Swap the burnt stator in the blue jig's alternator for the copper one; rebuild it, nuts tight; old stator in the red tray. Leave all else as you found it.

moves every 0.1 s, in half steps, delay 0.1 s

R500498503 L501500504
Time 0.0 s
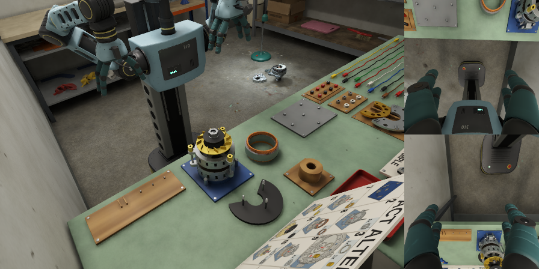C541 R428596428500600500580500560112t519434631i519566631m481566631r481434631e371565473 L515584458500600500420500439112t519566631i519434631m481434631r481566631e516562527

R500496503 L500496503
R501486504e502488499 L500488503e500490497
R501474504e502474499 L500474503e499476498
R501460504e500458500 L501460504e500458500
R501446504e502448499 L501446504e500452497
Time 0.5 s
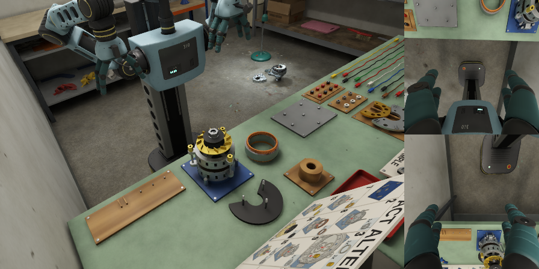C541 R428594428500600500580500560112t519434631i519566631m481566631r481434631e371562473 L515581458500600500420500439112t519566631i519434631m481434631r481566631e515559527

R500434503e504440499 L501434504e496450491
R501428502e507438500 L500430503e495452486
R501432502e504440499 L500434503e496450491
R501438502e502442499 L500438503e498448494
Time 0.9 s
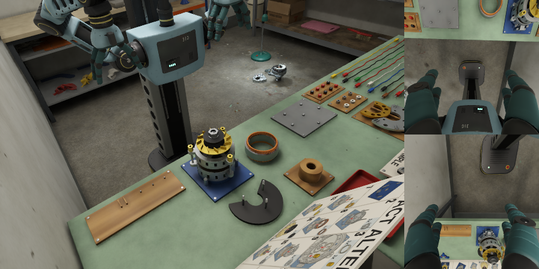C541 R428584428500600500580500560112t519434631i519566631m481566631r481434631e372552473 L515571458500600500420500439112t519566631i519434631m481434631r481566631e515550526

R500444503e499444498 L501444504e500444500
R501444504e500444500 L501444504e500444500
R501442504e500444500 L501442504e500444497
R501440504e502442499 L501442504e500444497
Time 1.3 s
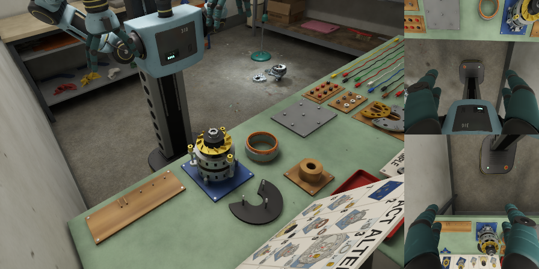C541 R428574428500600500580500560112t519434631i519566631m481566631r481434631e371543473 L515562458500600500420500439112t519566631i519434631m481434631r481566631e515541526

R500440503e502442499 L501442504e500444497
R500442503e502442499 L501442504e500444497
R500444503e499444498 L501444504e500444500
R501442504e502444499 L501444504e500444497
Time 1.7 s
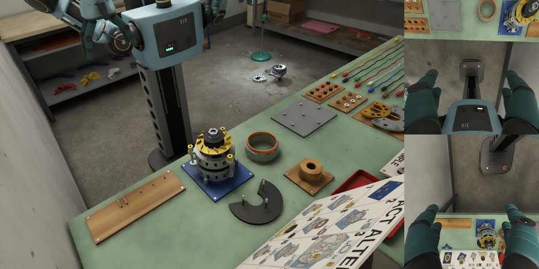C541 R428565428500600500580500560112t519434631i519566631m481566631r481434631e372534473 L515553458500600500420500439112t519566631i519434631m481434631r481566631e515532526

R501444504e500444497 L501444504e499446498
R501444504e502444499 L500444503e500446497
R500444503e502444499 L500444503e500444497
R500448503e499444498 L500448503e502442503
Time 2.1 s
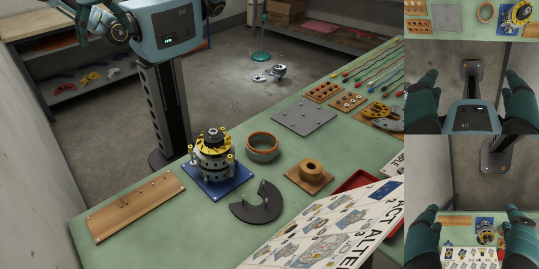C541 R428556428500600500580500560112t519434631i519566631m481566631r481434631e371525473 L515544458500600500420500439112t519566631i519434631m481434631r481566631e515523526

R500456503e496450498 L501458504e506440508
R501470504e498464497 L501470504e505456506
hold
hold
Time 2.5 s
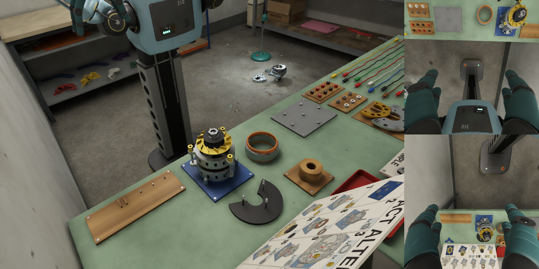C541 R428550428500600500580500560112t519434631i519566631m481566631r481434631e371519473 L515538458500600500420500439112t519566631i519434631m481434631r481566631e516515527

hold
hold
Rt500511500i500490500m500490500r500510500 L521526521500474500500t500496501i500506502m500506502r500494502e534484534
Rt500512500i500488500m500488500r500512500 L543556540500444500500t500482505i500527506m500527506r500473506e568476566
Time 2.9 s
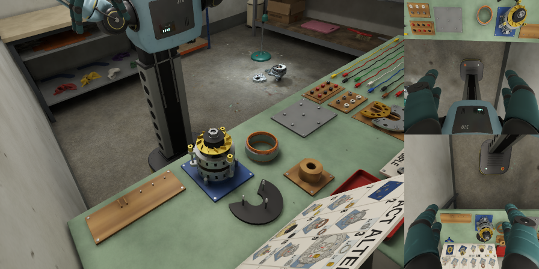C541 R428550428500600500580500560110t519437632i519564632m481564632r481436632e371519473 L516538458500600500422500437112t519565631i519435631m481435631r481565631e516515528

Rt500511500i500489500m500489500r500511500 L567586562500416500500t500494502i500510503m500510503r500490503e602478591
Rt500511499i500490499m500490499r500510499 L579604573497398500500t500481502i500530502m500530502r500470502e619496596
Rt500511500i500490500m500490500r500510500 L585612578497390500500t500500499i500500499m500500499r500500499e623516592
Rt500511500i500489500m500489500r500511500 L585618578500384500500t500487500i500520499m500520499r500480499e623536585
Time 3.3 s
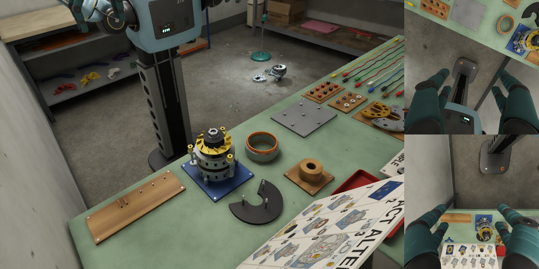C541 R428550428500600500580500560080t519453631i519549631m481549631r481451631e371519473 L528553468500600500462500407073t519548635i519459636m481459636r481541636e534513543

R498498501t500512500i500489500m500489500r500511500 L585618578500382500500t500514496i500479495m500479495r500521495e615548578
Rt500511500i500489500m500489500r500511500 L585620578500382500500e608560576
Rt500512500i500489500m500489500r500511500 L586620580500382500500t500514497i500478496m500478496e598570576
Rt500511500i500489500m500489500r500511500 L588620581500382500500e589578573
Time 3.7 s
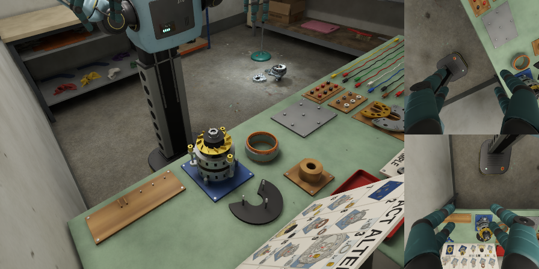C541 R428550428500600500580500560053t519467631i519537631m481537631r481463631e371519473 L542572480500600499526499403103t519561631i519442632m481442632r481558632e552521556

Rt500505500i500489500m500489500r500511500 L586618580503382500500r500504499e580584572
Rt500504500i500495500m500495500r500505500 L584614577503386500500e568586569
L574602567503398500500e555582561
Rt500508498i500490497m500490497r500510497 L561586557502414499500e540572552
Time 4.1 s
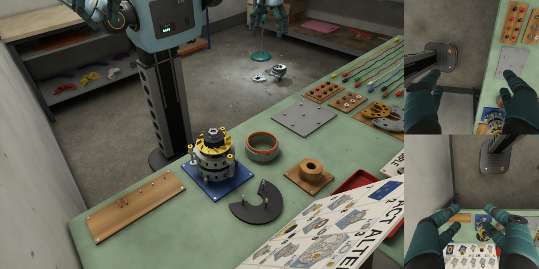C541 R428550428500600500580500560038t519474631i519528632m481528632r481472632e371519473 L555591492500600500578500437108t519562631i519438632m481438632r481562631e564535568

Rt500501500i500497500m500497500r500503500 L540558540502442499500e527554535
Rt500498500i500499500m500499500r500501500 L523532523502466499500e516534518
hold
hold
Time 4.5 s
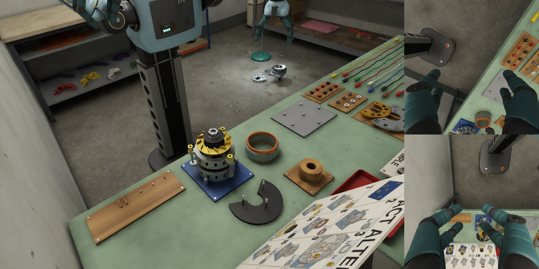C541 R428549428500600500580500560034t519475631i519525631m481525631r481475631e371519473 L561598497500600500591500459108t519562631i519438632m481438632r481562631e567542573

hold
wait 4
R498498504 L498498504
hold
hold
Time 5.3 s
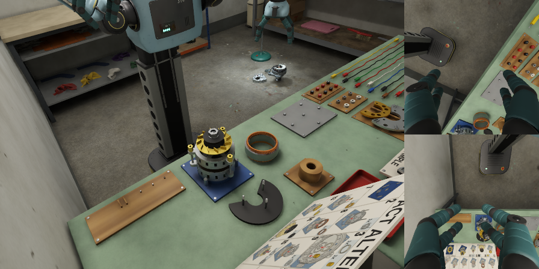C541 R428549428500600500580500560035t519474631i519525631m481525631r481475631e371519473 L561598497500600501592500460108t519562631i519438632m481438632r481562631e567542573

R498498504
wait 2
R497500502499500498500
R493502500499502496500
R483506501500506493500
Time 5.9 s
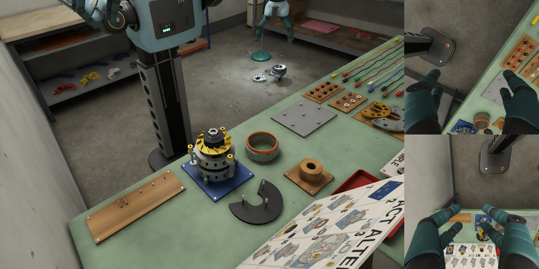C541 R428549428501600500580500560035t519474631i519525631m481525631r481475631e370519473 L561598497500600501592500460108t519562631i519438632m481438632r481562631e567542573

R472512499501512489500
R463520498504516482500e452550494
R460530498506520475500e440572488
R464542500508520471500e434592480
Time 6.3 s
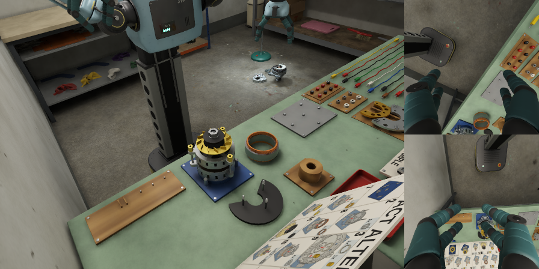C541 R423552428509600501584491554035t519474631i519525631m481525631r481475631e363526473 L561598497500600501592500460108t519562631i519438632m481438632r481562631e567542573

R477552503510518467500e437610470
R499560508513514465500e447624457
R528564514516506465500e465636438
R561562521516496465500e494638419
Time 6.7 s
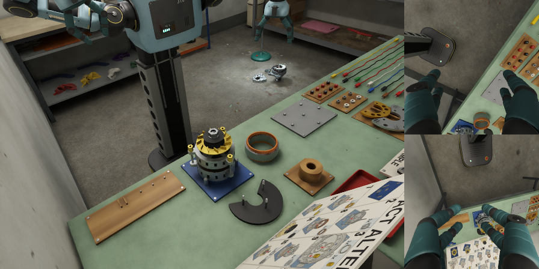C541 R422561428529596506585472545035t519474631i519525631m481525631r481475631e353545467 L560598497500600501592500460108t519562631i519438632m481438632r481562631e567542573

R597560524520484467500e525638395
R625554528524474472500e566628382
R650552531524464479500e601608369 Le500500500
R669548539523458487500e628584371
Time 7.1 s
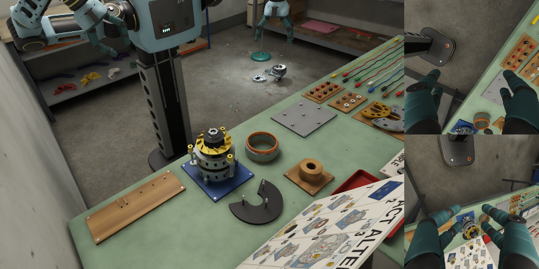C541 R439571432543588522573453549035t519474631i519525631m481525631r481475631e360566449 L560598497500600501592500460108t519562631i519438632m481438632r481562631e567542573

R681546552515454496500e658556381
R686544569505452506500e672526399
R684544588493452513500e682500418
R672544603482452519500e686478440
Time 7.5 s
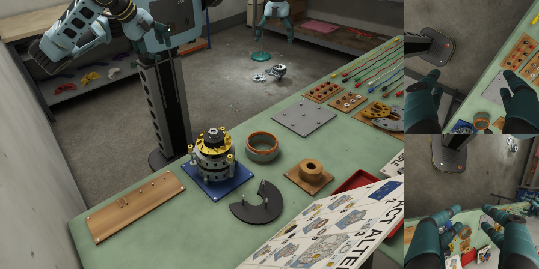C541 R468578441534587537559450563035t519474631i519525631m481525631r481475631e387573432 L561598497500600501592500460108t519562631i519438632m481438632r481562631e567542573

R654544612471456522500e684460464 Le500500497
R631546611464458522500e673448486
R608546604461464522500e658438505
R586546593459468519500e637440518
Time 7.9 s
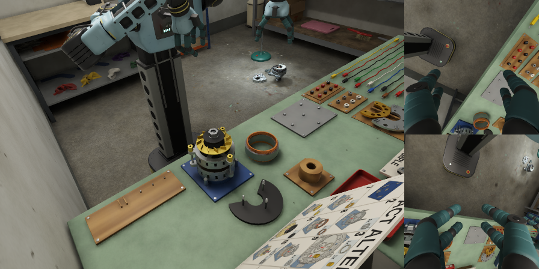C541 R490586458513595527547470583035t519474631i519525631m481525631r481475631e415565428 L561598497500600501592500460108t519562631i519438632m481438632r481562631e567542573

R567544577459474516500e616442527
R549540561463478514500e596452530
R534534544467484510500e573456530
R522526531475488507500
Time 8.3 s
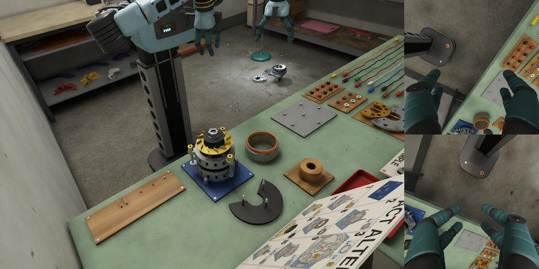C541 R500592469502600507537493593035t519474631i519525631m481525631r481475631e432557432 L561598497500600501592500460108t519562631i519438632m481438632r481562631e567542573

R512516519484492505500
hold
hold
hold
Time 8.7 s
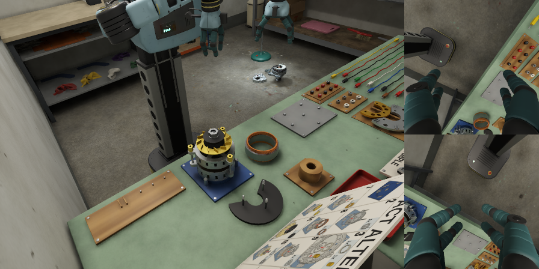C541 R501595471499600500534500594035t519474631i519525631m481525631r481475631e436554434 L561598497500600501592500460108t519562631i519438632m481438632r481562631e567542573

hold
hold
R497500502
R496500501
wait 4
B505501496
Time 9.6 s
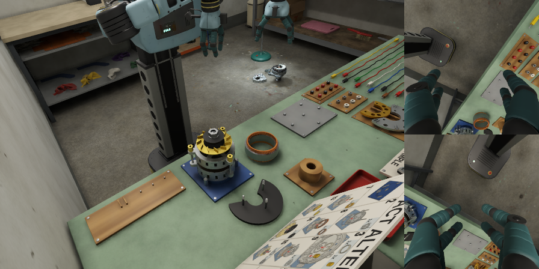C541 R501595471500600500534500594035t519474631i519525631m481525631r481475631e436554434 L561598497500600501592500460108t519562631i519438632m481438632r481562631e567542573

B512501489
B520502481
L501502494500500500500 B528503474
B535503467
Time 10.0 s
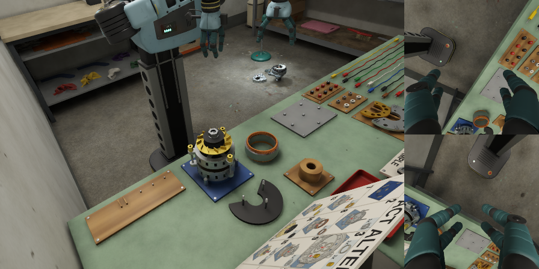C541 R502595465500600500538500593035t519474631i519525631m481525631r481475631e436555429 L563598489500600500590500456108t519562631i519438632m481438632r481562631e574542561

B541503462
B546504457
B550504453
B553504450
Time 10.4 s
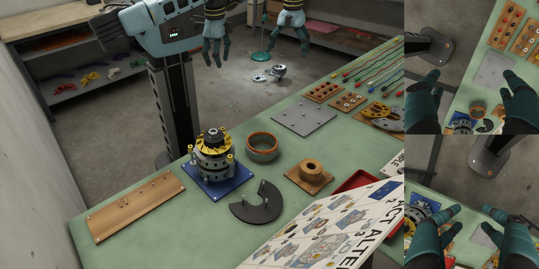C541 R504595445500600500548500588035t519474631i519525631m481525631r481475631e434555417 L567598461500600500584500446108t519562631i519438632m481438632r481562631e587542531

B555504449
B556504448
R496498501 B556504448
B554504449
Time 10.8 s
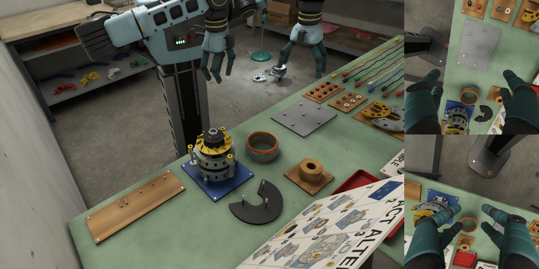C541 R503595419500600500561500579035t519474631i519525631m481525631r481475631e429554402 L568599425500600500575500434108t519562631i519438632m481438632r481562631e598542491

B551504452
B547504456
B542503461
B536503466
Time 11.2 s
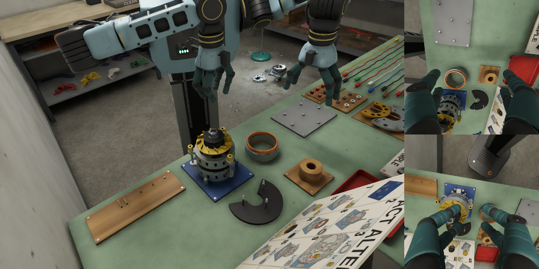C541 R499595396500600500572500570035t519474631i519525631m481525631r481475631e423554390 L564599393500600500565500424108t519562631i519438632m481438632r481562631e603542456

B529503473
B522502480
B514501487
B506501494
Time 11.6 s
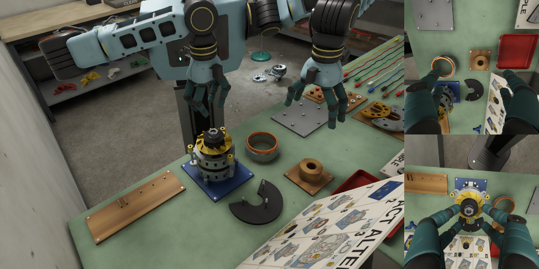C541 R495595383500600501577500564035t519474631i519525631m481525631r481475631e420554385 L560599376500600500559500419108t519562631i519438632m481438632r481562631e604542438

hold
hold
hold
hold
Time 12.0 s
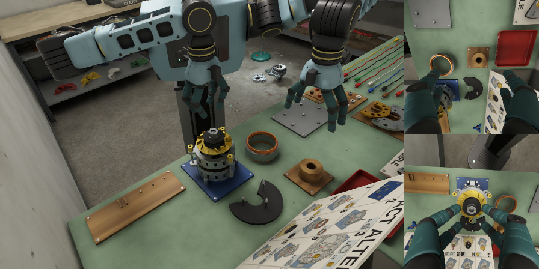C541 R495594384500600500577500564035t519474631i519525631m481525631r481475631e420554385 L559598376500600500558500419108t519562631i519438632m481438632r481562631e604542438

hold
hold
hold
hold
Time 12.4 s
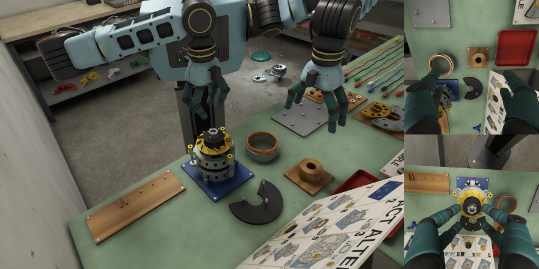C541 R495595383500600500577500564035t519474631i519525631m481525631r481475631e420554384 L559599375500600500558500419108t519562631i519438632m481438632r481562631e604542438

R512524486500504500500
R524550466499508498500
R531572458499510498500
R529580462499508498500
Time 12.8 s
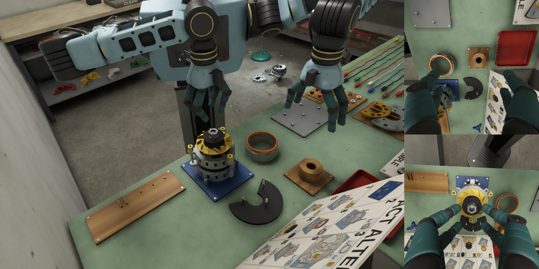C541 R497599380500600500578500562035t519474631i519525631m481525631r481475631e422557384 L559598375500600500558500419108t519562631i519438632m481438632r481562631e604542437

R519572475
R510560490t500506500i500494500m500494500r500506500
R502540499497502500500t500512500i500488500m500488500r500512500
Rt500512500i500488500m500488500r500512500
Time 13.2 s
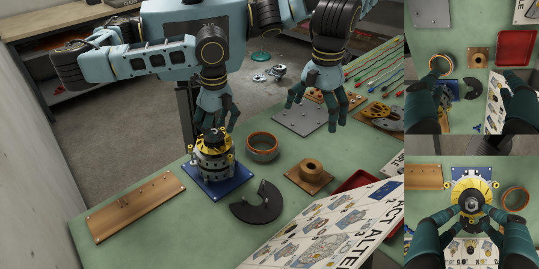C541 R500610376500600500580500560029t519478631i519522631m481522631r481478631e424562383 L559598375500600500558500419108t519562631i519438632m481438632r481562631e604542438

Rt500505499i500492498m500492498r500508498
R498502501500500500500t500518491i500471485m500474486r500526486
Rt500531480i500455465m500460468r500540468
Rt500536475i500451455m500461462r500539462
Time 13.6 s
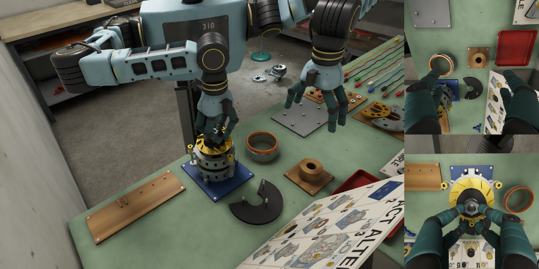C541 R501612376500600500580500559018t519483630i519517631m481505627r481495627e424562383 L559598375500600500558500419108t519562631i519438632m481438632r481562631e604542438

Rm500464466r500536466
R497498502500498500500t500536476i500450454m500463465r500537465
hold
R497498502500496500500
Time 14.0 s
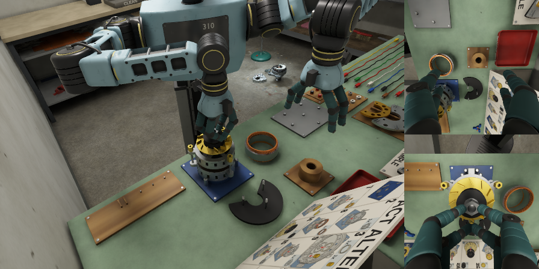C541 R501612376500600500580500560016t519484630i519517631m481504626r481496626e424562383 L559598375500600500558500419108t519562631i519438632m481438632r481562631e604542438

R498498501500496500500
R500498503500494500500
R500498503500486500500
R501498504500476500500
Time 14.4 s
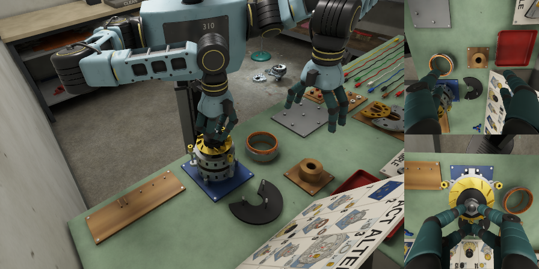C541 R501612376500600500578500563016t519484630i519517631m481504626r481496626e424562383 L559598375500600500558500419108t519562631i519438632m481438632r481562631e604542438

R503498508498456501500
R504498512498436501500
R505498516500404500500
R506498521500378500500
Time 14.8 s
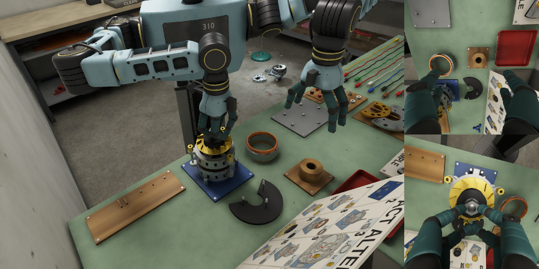C541 R502612377500600500555500583016t519484630i519517631m481504626r481496626e425563383 L559598375500600500558500419108t519562631i519438632m481438632r481562631e604542438

R504498525500358500500
R499498526500350500500
R494498525500348500500
R491498524500346500500
